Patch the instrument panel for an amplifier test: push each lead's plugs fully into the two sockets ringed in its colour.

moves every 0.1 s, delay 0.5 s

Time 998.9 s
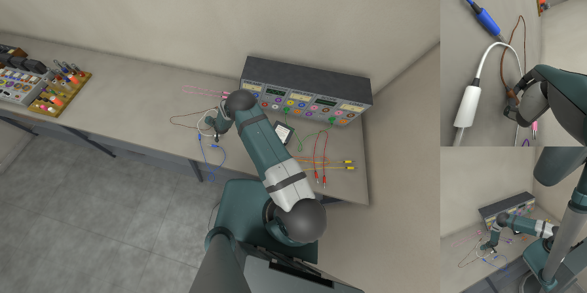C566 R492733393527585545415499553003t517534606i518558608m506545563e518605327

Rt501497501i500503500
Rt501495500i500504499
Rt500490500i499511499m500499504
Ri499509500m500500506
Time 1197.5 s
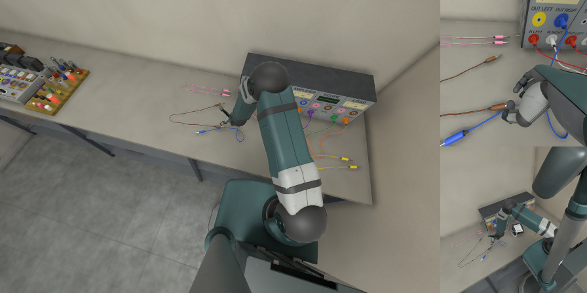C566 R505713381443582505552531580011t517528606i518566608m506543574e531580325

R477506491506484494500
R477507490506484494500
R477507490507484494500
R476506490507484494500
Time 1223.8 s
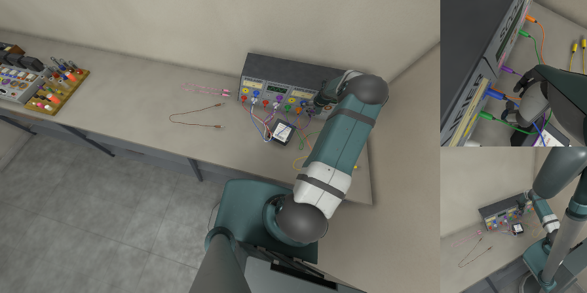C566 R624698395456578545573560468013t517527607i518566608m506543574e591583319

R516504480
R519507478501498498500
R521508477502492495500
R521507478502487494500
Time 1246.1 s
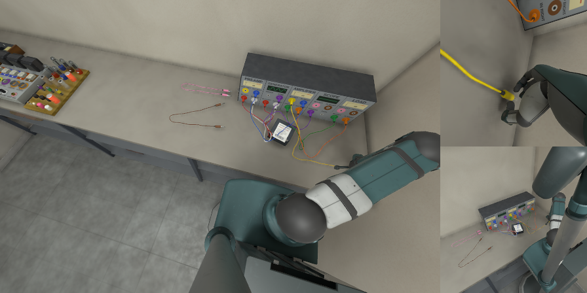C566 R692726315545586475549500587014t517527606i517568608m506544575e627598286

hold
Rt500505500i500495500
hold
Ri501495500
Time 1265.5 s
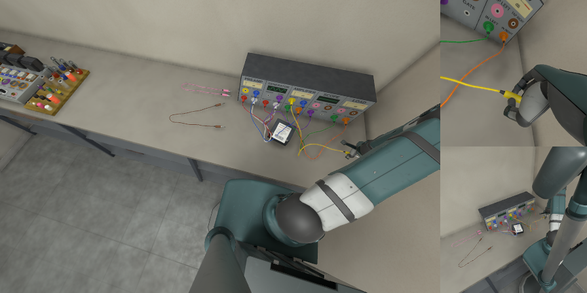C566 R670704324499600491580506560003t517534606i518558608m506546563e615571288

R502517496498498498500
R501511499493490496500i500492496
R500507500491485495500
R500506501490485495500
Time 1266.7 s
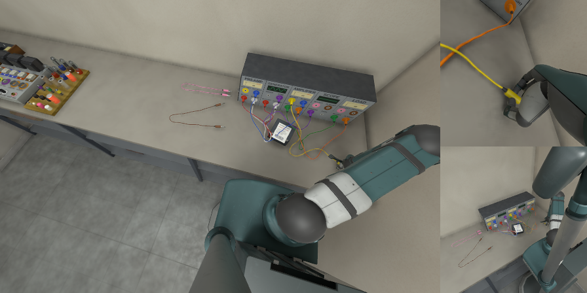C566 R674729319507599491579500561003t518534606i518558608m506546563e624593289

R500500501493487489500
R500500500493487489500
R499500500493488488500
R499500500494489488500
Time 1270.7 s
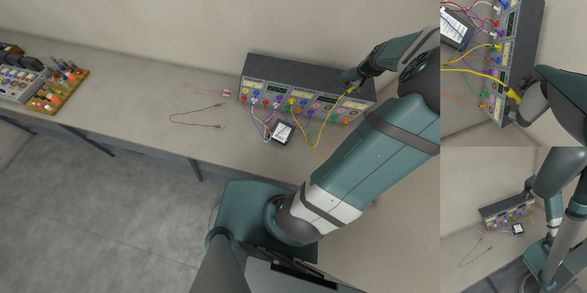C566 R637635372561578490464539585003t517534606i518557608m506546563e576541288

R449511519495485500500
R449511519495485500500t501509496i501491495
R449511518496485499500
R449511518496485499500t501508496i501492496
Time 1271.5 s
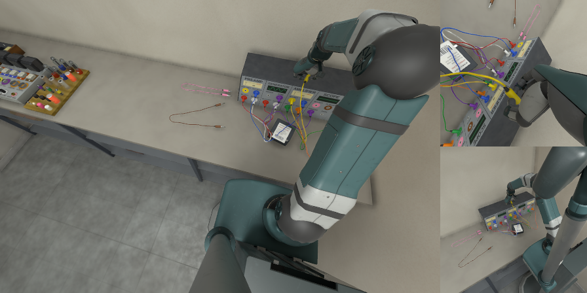C566 R597639391563577507433550555003t517534606i519558608m506546563e564544297

R498499500
hold
hold
R483515504499499501500
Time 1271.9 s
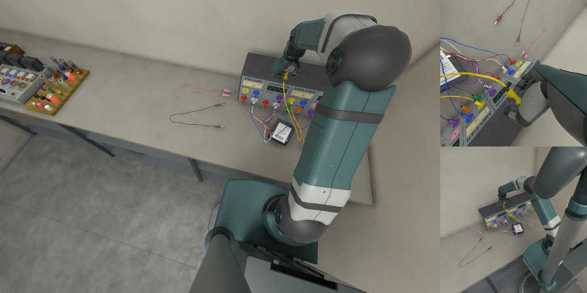C566 R575644399562577517423554535003t517534606i518558608m506546563e557549304

R467529507497498502500
R460537510496497502500
R459537511496497502500
R462537509496497501500t501509496i502491495
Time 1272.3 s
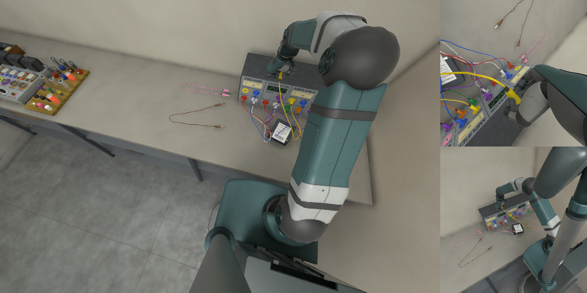C566 R573644400562577517423554534003t517534606i518558608m506546563e557549305

R464539509497498501500t501511495i502490494
R468543511497499501500t501512494i502488493
R471546512497500501500t501510495i502490494
R477548513497501501500t502512494i503488493
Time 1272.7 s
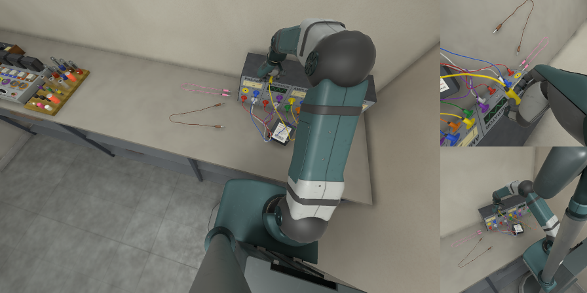C566 R561656403560579516421554529003t517534606i518558608m506546563e552557313

R482549513497502501500t502514493i503487492
R487547515497503501500t502515492i501485491
R491543516497503501500t504516491i499484490
R497535515498502500500i502484490
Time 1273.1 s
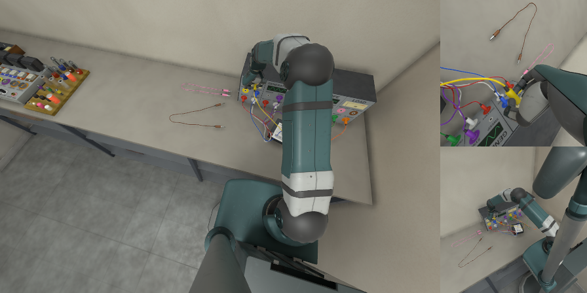C566 R548670407558580513420554525003t517534606i518557608m506546563e547567321

R501525513500501500500
R502512508
R501504503
R500500500t502515492i502486491
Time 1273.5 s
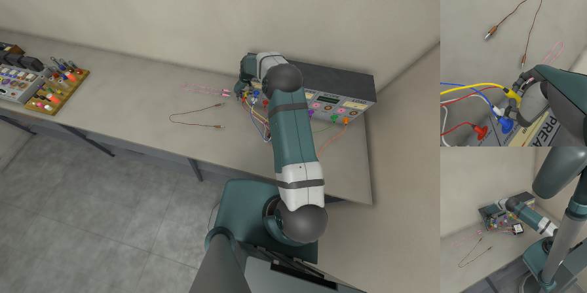C566 R540691412558582507420555524002t516534606i520557608m506546563e542587330

Rt502510495i502489494m500500499
Rt501507497i500492496
hold
hold
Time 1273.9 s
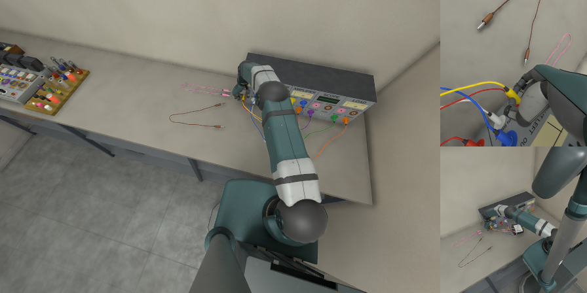C566 R539702418557582504420555525002t518534606i519557608m506546563e542603333

Rt502507497
hold
hold
R500499503501501500500
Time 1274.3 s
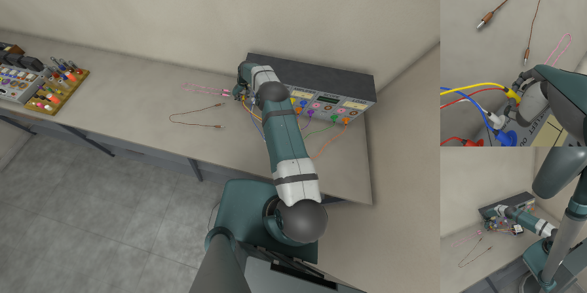C566 R539702418557582505420555525003t517534606i522557608m506546562e542603333

R501498506503502501500
R502499507
R502499507
R502500506
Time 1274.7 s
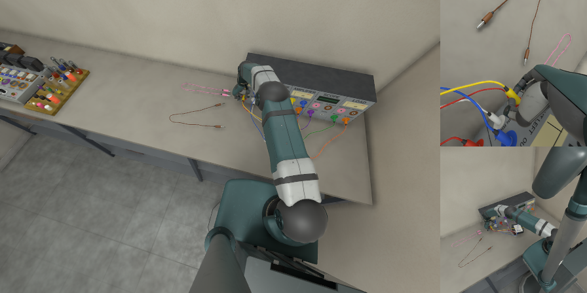C566 R539702418557582505420555525003t518534606i518558608m506546562e542603333

R501500506
Rt500509496i502491495m500500501
R501499503t500510495i502490494
Rt500512494i503488493
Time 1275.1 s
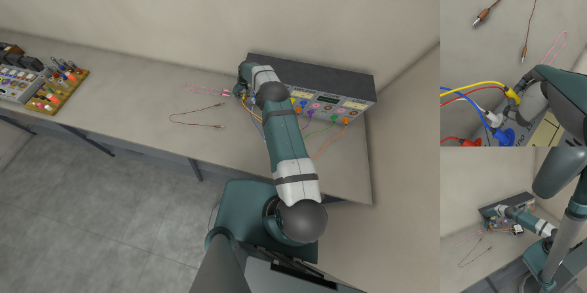C566 R540702420557582506420554528003t518534606i518558608m506546562e542603333

Rt500514493i503487492
R500499501t501516492i502484490
R498500495t501514493i498486491
R497500490i502487492
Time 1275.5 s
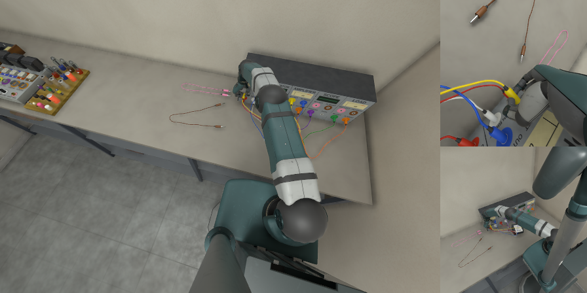C566 R540702422557582506420554528003t519533606i518558608m506546562e543607334

R498499491t502509496i502491495m500500499
Rt502507497i501492496
hold
hold
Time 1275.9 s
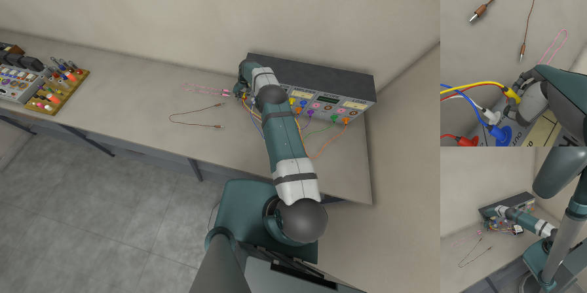C566 R540702422557582506420554528003t517534606i519557608m506546563e543607334

hold
R500501501499498499500
R501502503497496499500
R501502504
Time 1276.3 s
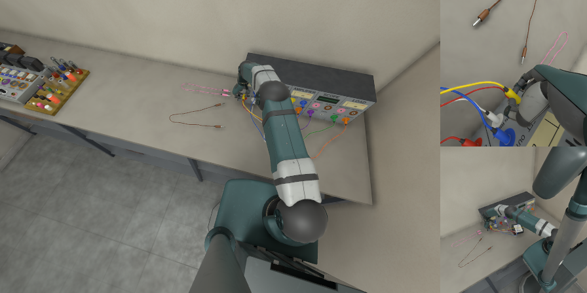C566 R539702419557582506420553528003t517534606i519558608m506546562e542602333

R502500505
R502499504500499500500
R502500504
R501501503
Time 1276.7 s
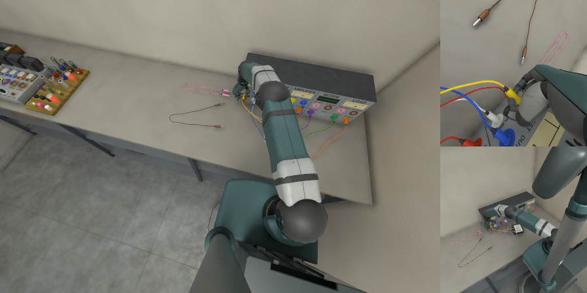C566 R539702419557582506420554527003t518534606i518558608m506546562e542603333

hold
hold
hold
R500499502505497500500t501509496i502491495m500500501
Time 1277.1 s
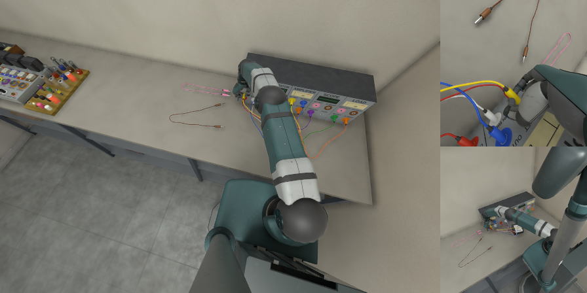C566 R540702421558581506420555523003t518533606i518558608m506546562e543608334

R501498505510494500500t501510495i502490494
R501497505510494499500
R501498505508495499500
R501498507t501511495i502489494
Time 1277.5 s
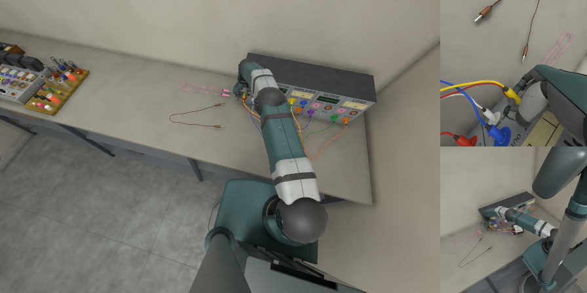C566 R540702422558581506420555523003t518533606i518558608m506546562e543610334

R502498508t501513494i503487493
Rt501515492i503486491
R501499503t502517491i504484490
Rt502519489i504482488
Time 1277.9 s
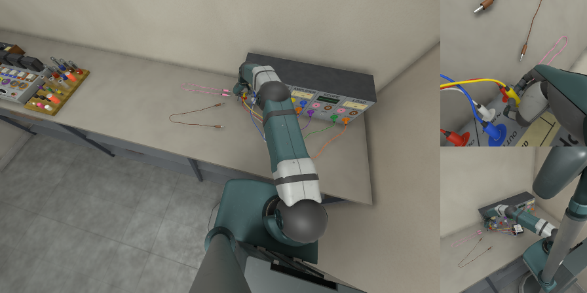C566 R541702424557580519419553523003t518534606i518557608m506546563e543603334

Rt502520488i504481486
Rt502516491i504484490
R500499500t500506498i501493497
R499499499t500499500i500501500
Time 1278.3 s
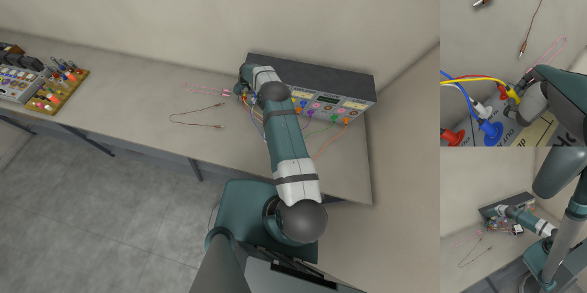C566 R541702426557579522418553523003t518534606i518557608m506546563e543603333

Rt500497500i500503500
R500500499500500500500t500496500
R499500496499498499500t500497500
R497499492498497499500i500501500
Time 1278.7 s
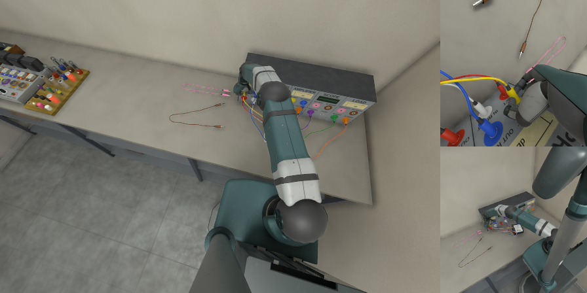C566 R541702426557579522418553523002t518534605i518558608m506546563e543603333

R496499490497496499500t500501500i499502500m500499502
R497500490497495498500m500499505
R497500490497495498500m500500506
R497499490497496499500m500500506
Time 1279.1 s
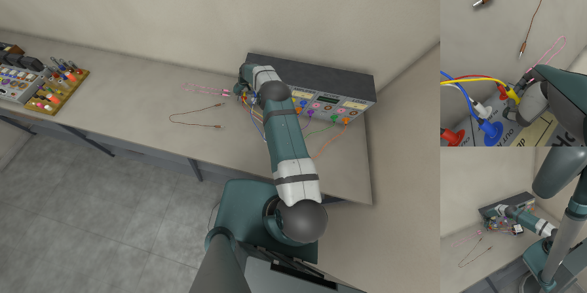C566 R541702425557579522418553523008t518531606i518561608m506546563e543602333

R498499493498497499500m500499505
Rm500499504
R500500500499500500500m500499503
Rm500500502
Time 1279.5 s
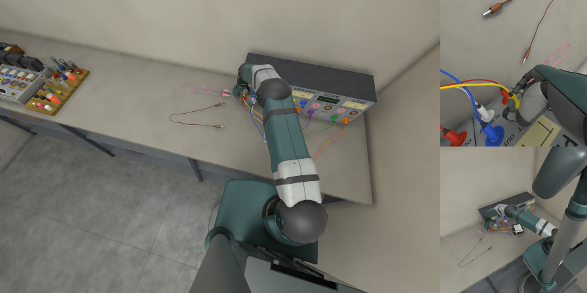C566 R539701422558578523418555516008t518531606i518562608m506544566e542599333

hold
Rt500505500i501495499m500500501
Ri501494499
hold
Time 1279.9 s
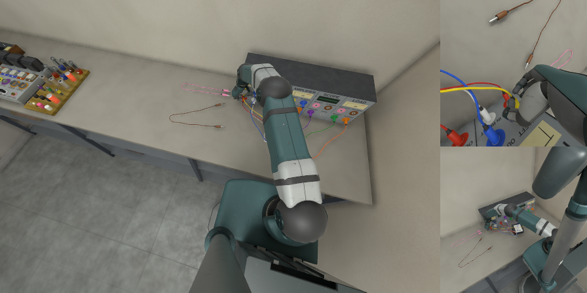C566 R539701419558578523418557511007t518531606i518563608m506543572e541597332

Ri501495500
Rt499496500i500495500
hold
Rt500498500i499500500
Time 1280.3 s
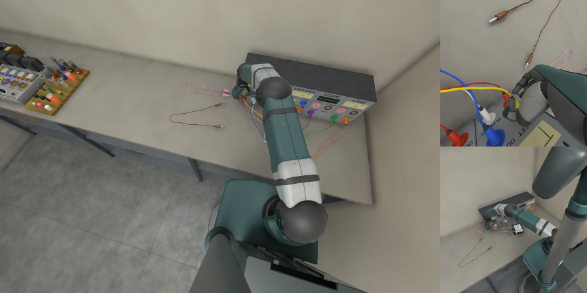C566 R539701419558578523418557511002t518534606i518559608m506543574e541597332

Rt501505498i501497498m500500499
Rt501511496i501493495m500500497
Rt501513494i502489493
Rt501512494m500500497
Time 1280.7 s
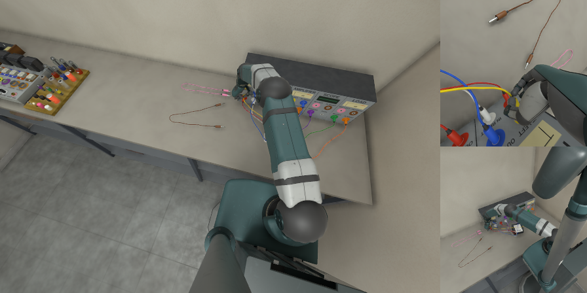C566 R539701419558578523418557511001t517533606i519554608m506543574e541597332

R501501502t501513494i502488493m500500497
R502501505t501513493i501488493m500500497
R502501508m500500497
R503501510m500500497
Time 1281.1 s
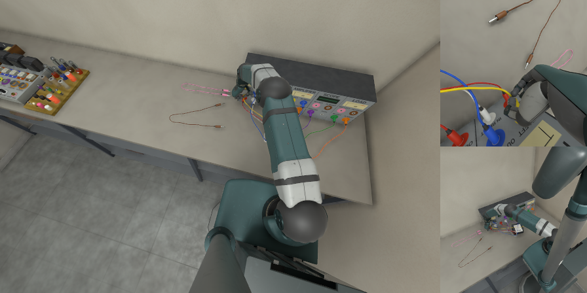C566 R539701419558578523418557511000t518535606i519554607m506543572e541597332

R504501511500501500500
R505500513m500500497
R505500515
R506501515
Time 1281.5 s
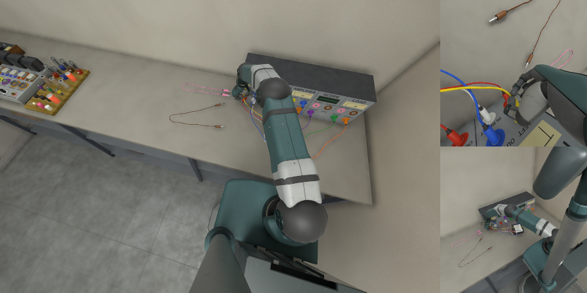C566 R539701420558578523418557511000t519536606i520554608m506543568e542598333

Rm500501498
hold
hold
R503500505t498511494i501490494m500501500
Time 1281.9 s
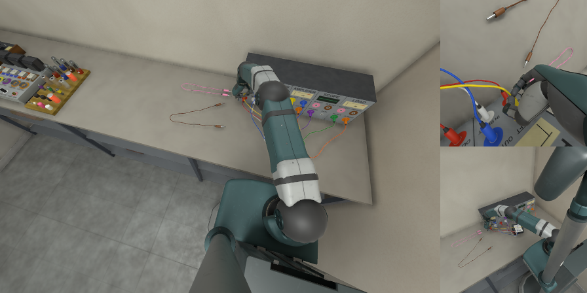C566 R540701423558578522419557512000t521536606i520553607m506543565e542602334

R502499502t497504497i500498498m500500504
R502500501t496496500i498508500m500499509
R500500499500499500500t497491502i498512501m500500508
R499499499t497489504i498513502m500500506
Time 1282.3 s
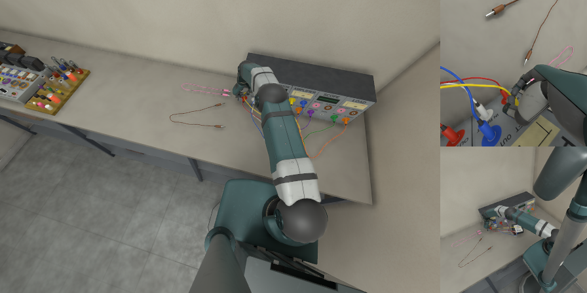C566 R540702424558578522419557511000t521536606i520553607m506544563e543605334

R498498498t497491502i498509502m500499503
R494493495500499500500t499498499i499503500m500499503
R490488493m500500502
R492491494500499500500i500499500
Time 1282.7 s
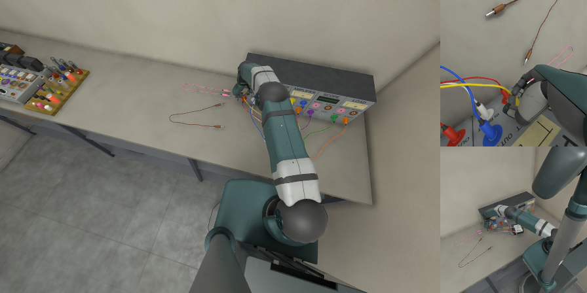C566 R540702423558578523418557511003t519534605i519559606m506544570e542603333

R498497498t500501500i500499500
R501500500
hold
R499500500t500498500i500502500
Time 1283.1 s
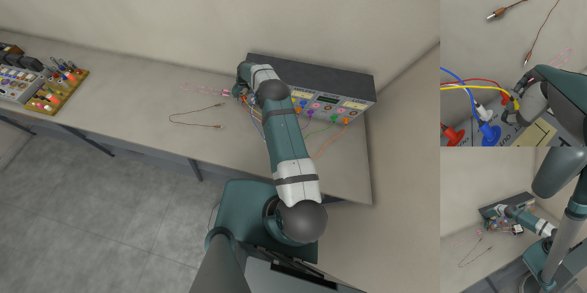C566 R538700422557578524418557510014t517526607i517567608m506543574e541600333

R493500499500499500500
R487502498500497500500
R481507500500496500500
R477512502501497500500
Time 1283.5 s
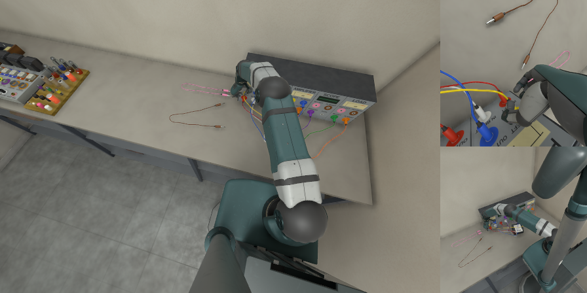C566 R537698421557578524418557510013t517528606i517567608m506544574e541597332

R475516504505502502500
R474517504509507505500
R476516504511510507500
R477515503512511508500
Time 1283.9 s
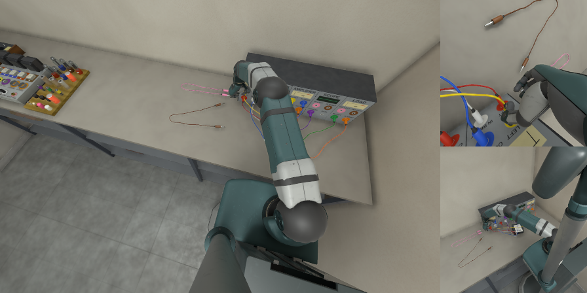C566 R533699420557578525418557508015t517526606i517568608m506544574e539597332

R479515504512511509500
R479515504512511510500
R478515503512511511500
R479515502512510512500
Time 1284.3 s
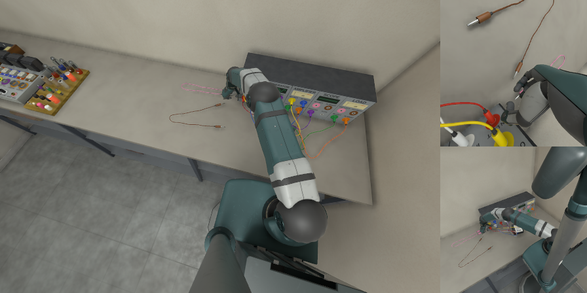C566 R523705422554579529416552516016t517526606i517569608m506544574e535602332

R479514503511510512500
R479514503511509513500
R480515503511509513500
R482513503510508513500
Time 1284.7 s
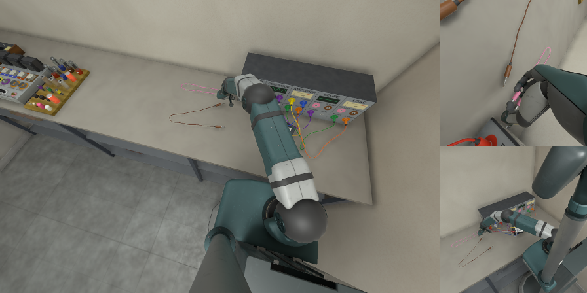C566 R513713424547581535415533540016t517526606i517569608m506544574e531603331

R488508502506505509500
hold
hold
hold
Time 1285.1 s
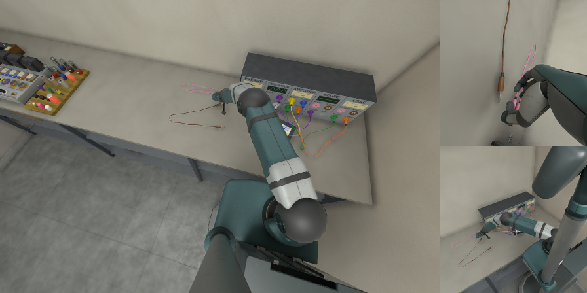C566 R505718426539583541417512554016t517526606i517569608m506544574e528607331

R498507499
R498513499
R499514499
R499511500
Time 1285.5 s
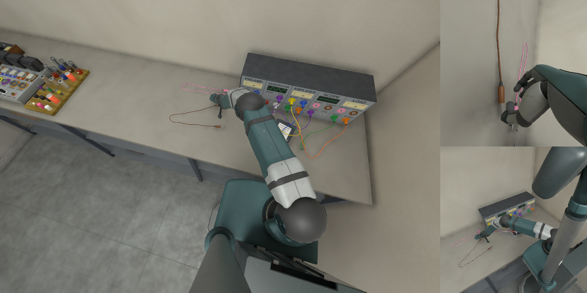C566 R501721427533583544420500560016t517526606i517569608m506544574e527611331

R500509500
R500507500
R500504500
hold
